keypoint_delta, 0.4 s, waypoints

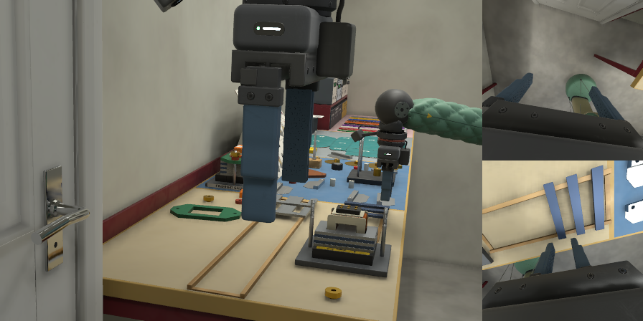R 364 353 1443, 0 100 0, 32 0 95, 33. L 32 100 433, 0 100 0, 27 0 96, 110. Base. Camera 422, 1 19 98, 100 -4 0

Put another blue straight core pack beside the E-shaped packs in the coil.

R499545498501499500501500500 L500500500 B500500500
